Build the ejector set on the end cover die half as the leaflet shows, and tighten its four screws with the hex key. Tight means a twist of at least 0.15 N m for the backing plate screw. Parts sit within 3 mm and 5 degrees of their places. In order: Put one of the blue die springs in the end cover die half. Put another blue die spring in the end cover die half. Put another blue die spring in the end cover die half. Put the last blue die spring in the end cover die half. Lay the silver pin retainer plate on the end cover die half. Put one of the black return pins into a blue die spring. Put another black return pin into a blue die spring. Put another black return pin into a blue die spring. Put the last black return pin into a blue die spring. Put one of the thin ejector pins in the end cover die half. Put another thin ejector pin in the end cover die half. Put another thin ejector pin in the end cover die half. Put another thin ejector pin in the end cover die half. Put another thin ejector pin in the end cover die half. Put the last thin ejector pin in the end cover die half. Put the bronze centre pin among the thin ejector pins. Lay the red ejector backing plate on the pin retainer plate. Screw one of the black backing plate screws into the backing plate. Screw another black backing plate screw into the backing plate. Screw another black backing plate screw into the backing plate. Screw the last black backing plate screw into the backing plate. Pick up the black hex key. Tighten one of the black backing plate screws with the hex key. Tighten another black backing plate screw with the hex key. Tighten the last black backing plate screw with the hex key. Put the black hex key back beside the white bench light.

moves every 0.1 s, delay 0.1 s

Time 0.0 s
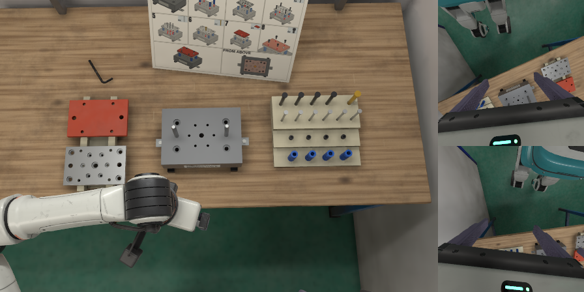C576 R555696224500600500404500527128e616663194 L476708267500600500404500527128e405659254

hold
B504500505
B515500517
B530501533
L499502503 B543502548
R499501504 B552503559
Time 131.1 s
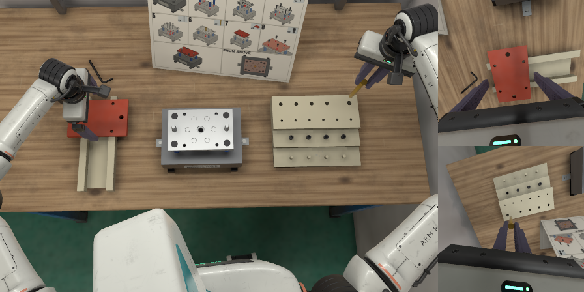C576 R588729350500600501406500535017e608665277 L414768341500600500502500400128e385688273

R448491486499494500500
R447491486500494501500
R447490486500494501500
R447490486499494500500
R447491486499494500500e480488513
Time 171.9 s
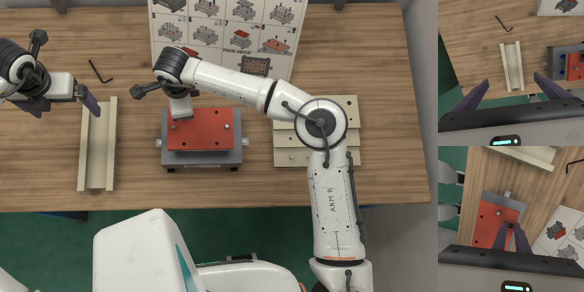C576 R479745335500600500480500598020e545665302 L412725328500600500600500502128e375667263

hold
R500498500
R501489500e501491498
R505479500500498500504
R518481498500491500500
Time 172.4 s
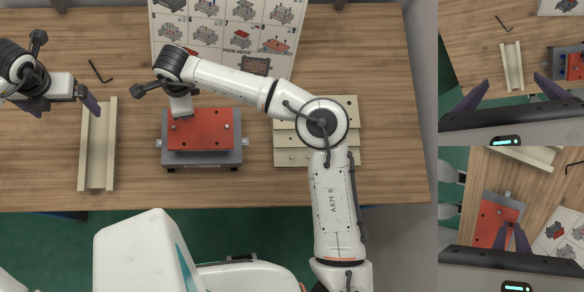C576 R480740335500600500479500598020e546662301 L412725328500600500600500502128e376668263

R532489496500485500500
R540496497499483500500
R541500496499482500500
R540502496500481500500
R540502496500481500500
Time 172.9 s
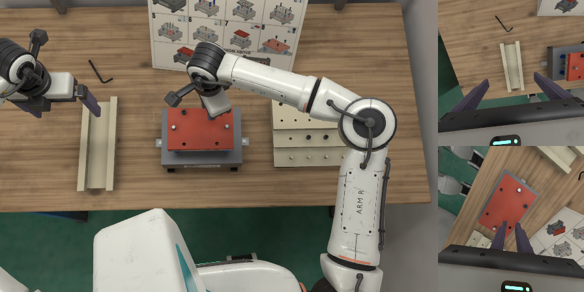C576 R500738333499600501449499586024e567660299 L412725328500600500600500502128e375668263

R540503496499482499500
R540505496499482499500e533501490
R540509496499482499500
R541512496500482499500
R541517496500482500500
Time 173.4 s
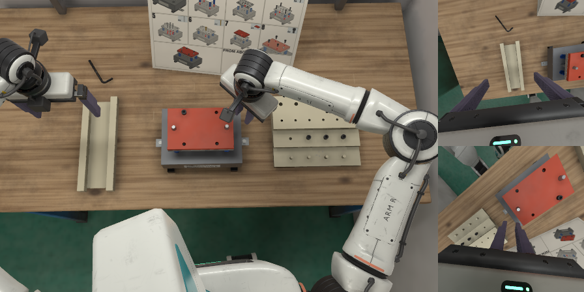C576 R524742330500600500421500561024e586663293 L412725328500600500600500502128e375668263

R540520496499481500500
R540521496499481499500
R540521496500482499500
R540521496500482500500
R541521496500481500500e525508480
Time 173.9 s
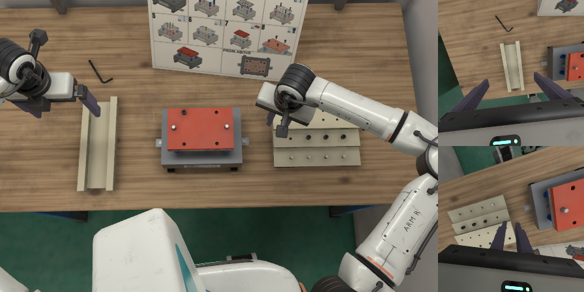C576 R544753328500600500406500533024e603670284 L412725328500600500600500502128e375668263

R541521496500481499500
R539521496500482499500
R536522496500484500500
R531522497500486500500
R520519498500491499500
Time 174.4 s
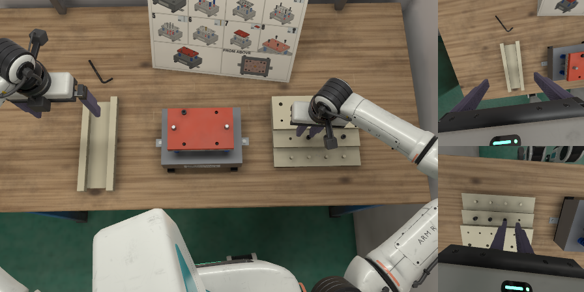C576 R565766326500600500400500500024e613675274 L412725328500600500600500502128e375668263

R509515500500496499500
R502509500
R500505500
R500502500
hold
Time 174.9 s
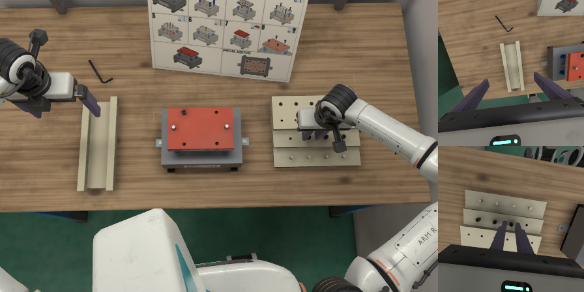C576 R566769326500600500400500498024e613677273 L412725328500600500600500502128e375667263

hold
R499508501
R499515501500500500486
R500512501
hold
hold
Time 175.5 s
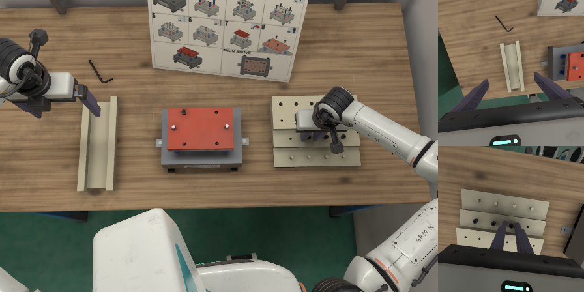C576 R566774326500600500400500498024e613678275 L412725328500600500600500502128e376667263

hold
R500500500500500500497
R499498500
R499488500
R499476500
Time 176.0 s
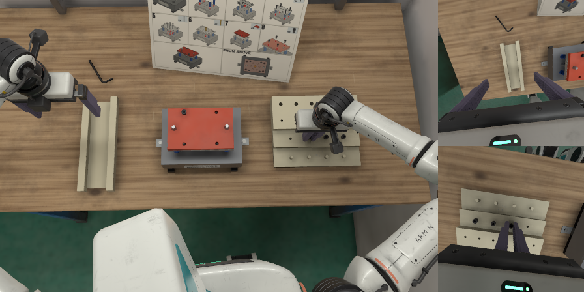C576 R566770326500600500400500498012e613678274 L412725328500600500600500502128e376667263

R498463499500499500500e504486494
R493456499500497500500e502484496
R478462497500491500500e494484505
R463473494499485500500
R456479493499483500500
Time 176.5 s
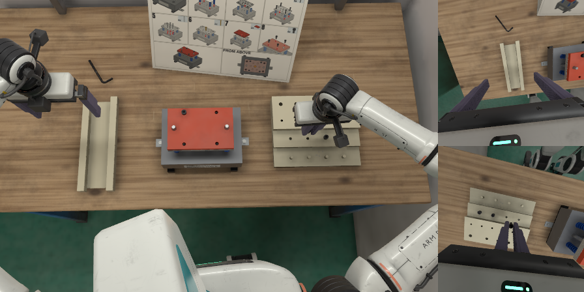C576 R557752325500600500401500485012e611670275 L412725328500600500600500502128e376668263

R454482494500482500500
R454484493500482500500
R454484493500482500500
R454484493500482500500
R454484493500482501500e469488519
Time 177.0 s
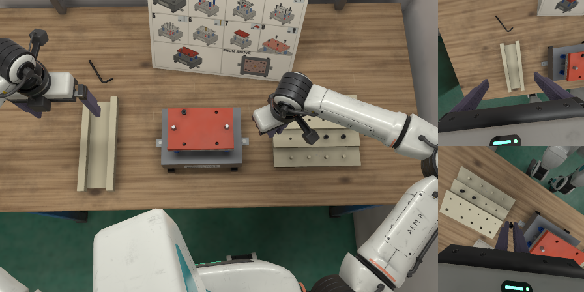C576 R529742321501600500413501450012e597665287 L412725328500600500600500502128e376668263

R454484494499482501500
R454485494499482500500
R454488493500482500500
R454491493500482501500
R454493493500482501500e461496512
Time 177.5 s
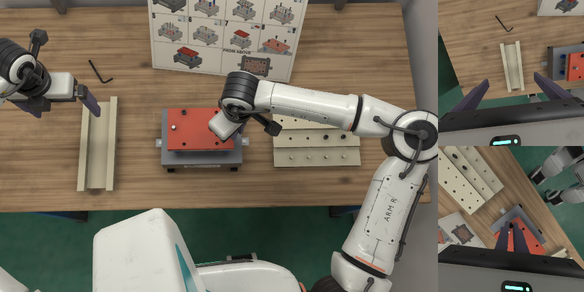C576 R506736318501600500433500426012e578661297 L412725328500600500600500502128e376668263

R455494493500482501500e460496510
R454494493500482501500e461496507
R456496493500482501500
R464503495501485500500
R474511496501490500500
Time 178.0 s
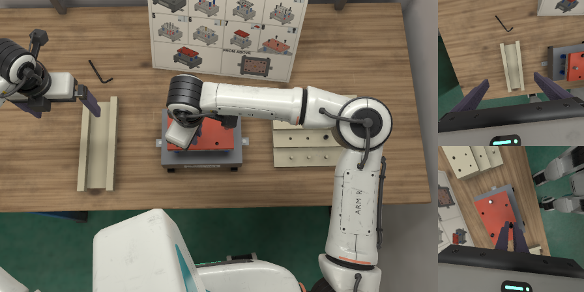C576 R483734314501600500460500408012e556660301 L412725328500600500600500502128e376668263

R486513498500495501500
R495510500500498501500
R500506501
R500504500
hold
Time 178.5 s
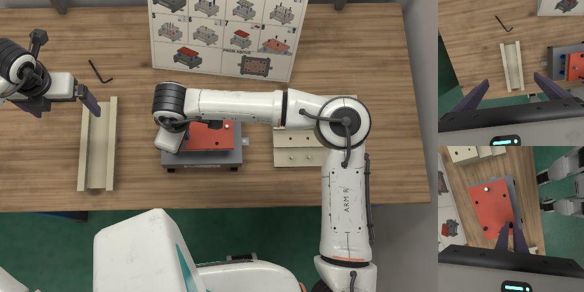C576 R479739314500600500465500406012e553663301 L412725328500600500600500502128e376668263

R500501500
hold
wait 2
R500503500
R500506500
R500507499
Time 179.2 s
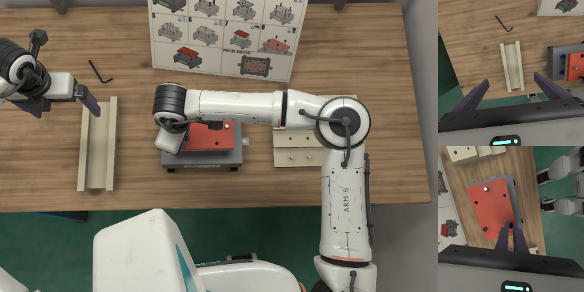C576 R479740314500600500465500406012e553664302 L412725328500600500600500502128e376668263

R500507499
R500507500
R500507501
hold
hold
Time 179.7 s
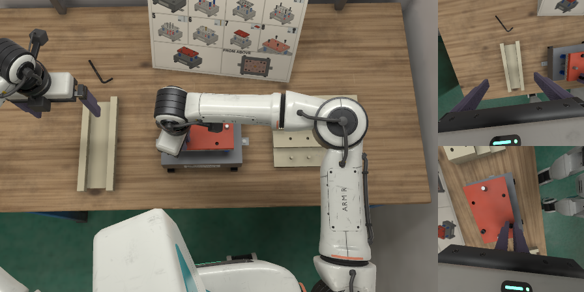C576 R479744314500600500465500406012e553665302 L412725328500600500600500502128e376668263

R501501500
hold
R501501500500504500500
R501501500500523500500
R500501500500544500500
R500501500500553499500e497491498
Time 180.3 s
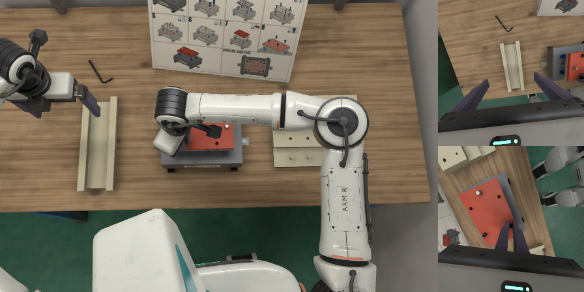C576 R479744314500600500436500423012e553665302 L412725328500600500600500502128e376668263

R500501500500555500500
R500501500500556500500
R500501500499555500500
R500501500499555500500
R500501500500555500500e498489497
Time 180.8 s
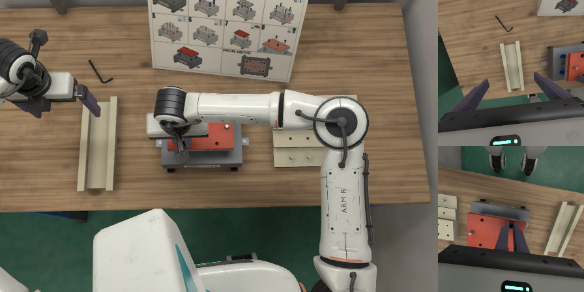C576 R479744314500600500404500526012e552661301 L412725328500600500600500502128e376668263

R500501500500555500500
R500501500500555500500
R500501500500555500500
R500501500500555500500
R500501500500555500500e495489496
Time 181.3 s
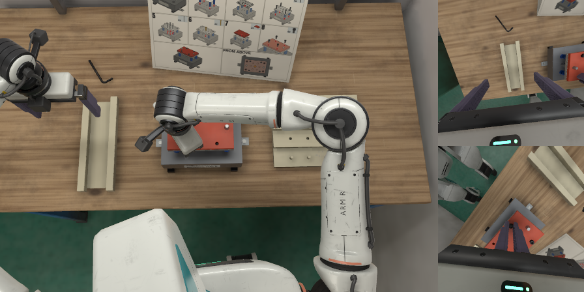C576 R479744314500600500464500593012e550656300 L412725328500600500600500502128e376668263

R500501500500555500500
R500501500500555500500
R500501500500555500500
R500501500500555500500e492487495
R500501500500555500500
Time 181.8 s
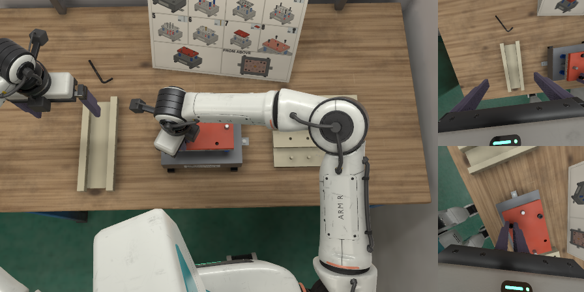C576 R479744314500600500562500579012e548649297 L412725328500600500600500502128e376668263

R500501500500555500500
R500501500500555499500
R500501500500555499500
R500501500500555500500e490486491
R500501500500555500500
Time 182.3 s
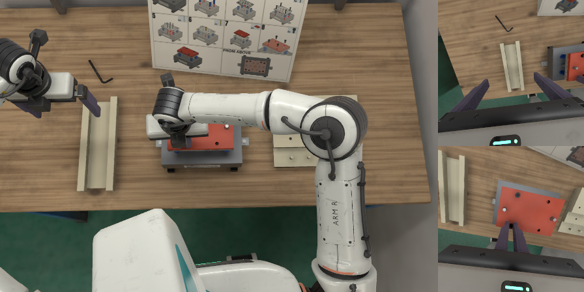C576 R479744314500600500599500487012e543643293 L412725328500600500600500502128e376668263

R500501500500555500500
R500501500500555500500
R500501500500555500500e492492493
R500501500500555499500
R500501500500552499506
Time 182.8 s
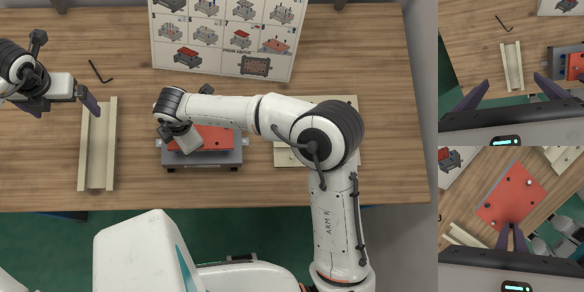C576 R479744314500600500539500408012e538637289 L412725328500600500600500502128e376668263

R500501500500534500500
R500501500500511500500
R501500500500481500500
R500499500500457500500
R500500500500446500500
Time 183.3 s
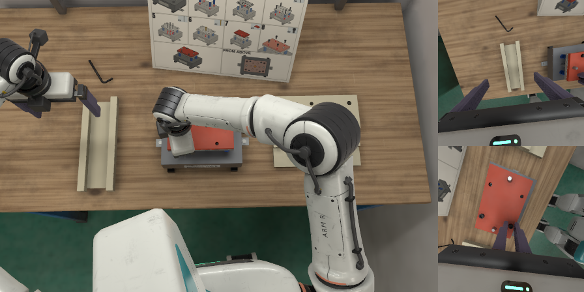C576 R479744314500600500549500413018e538637289 L412725328500600500600500502128e376668263

R500500501500445500500
R500500500500445500500
R500500500500445500500
R500500500500445500500
R499500500500445501500
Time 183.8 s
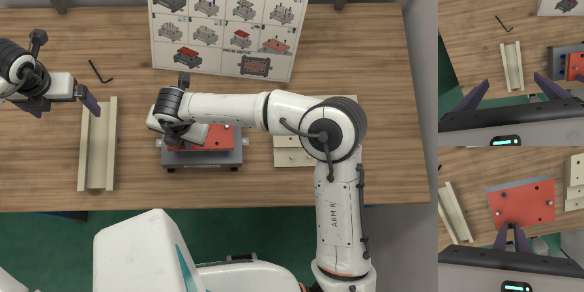C576 R479744314500600500599499488018e544645294 L412725328500600500600500502128e376668263

R500500500500445501500
R500500500500445500500
R500500500500445500500
R500500500500445500500
R500500500500445500500e504509504
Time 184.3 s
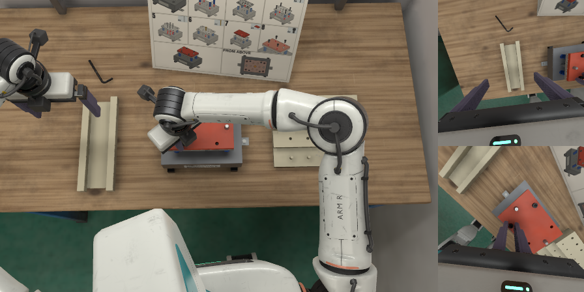C576 R479744314500600500561500579018e549652298 L412725328500600500600500502128e376668263

R500500500500445500500
R499501500500445500500
R500501500500445500500
R500500500500445500500
R500500500500445500500e503507502
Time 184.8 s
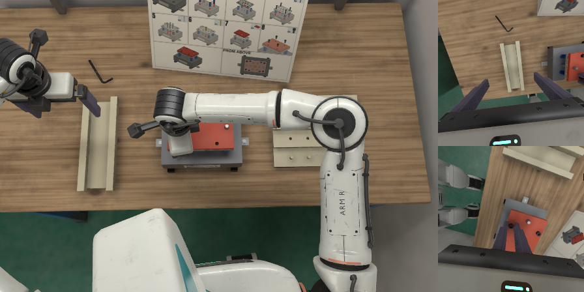C576 R479744314500600500453500588018e551658300 L412725328500600500600500502128e375668263

R500500500500445500500
R500500500500445500500
R500500500499445500500
R500500500500445500500
R500500500500445500500e501505501
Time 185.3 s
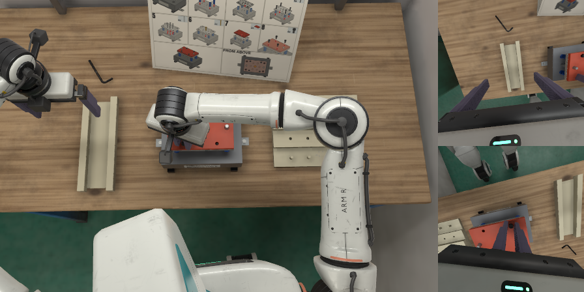C576 R479744314500600500401500515018e552663301 L412725328500600500600500502128e375668263

R500500500500445500500
R500500500500445500500
R500501500500445500500
R500500500500445500500
R500500500501449500500e499503501
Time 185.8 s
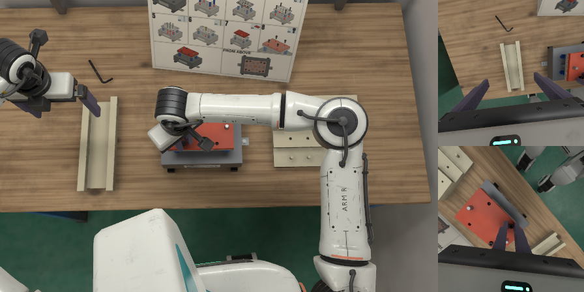C576 R479744314500600499437499422018e553666302 L412725328500600500600500502128e376668263

R500500500501468500500
R500500500500488500500
hold
hold
R500500500500503500492
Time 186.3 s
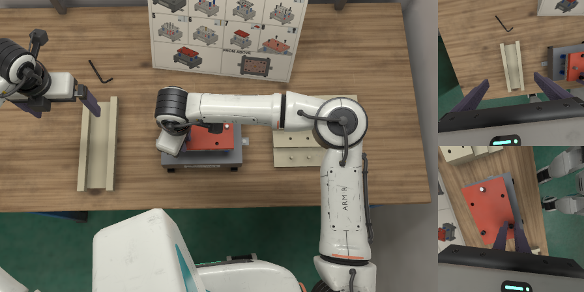C576 R479744314500600500462500408018e553667302 L412725328500600500600500502128e375667263

R500500500500509500500
R500500500500527500500
R500500500500545500500
R500500500500553500497e499491498
R500500500500554500500
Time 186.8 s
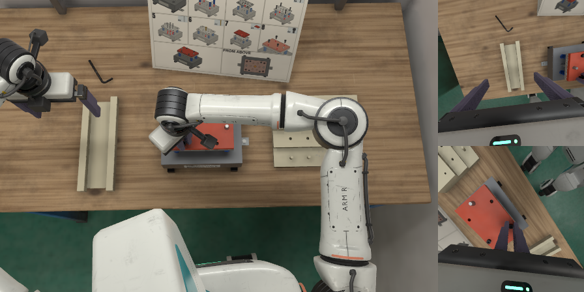C576 R479744314500600500417500444012e553665302 L412725328500600500600500502128e375668263

R500500501500554500497
R500500501500554500497
R500500501500555500497
R500500501500555500497e498491498
R500500500500554500497
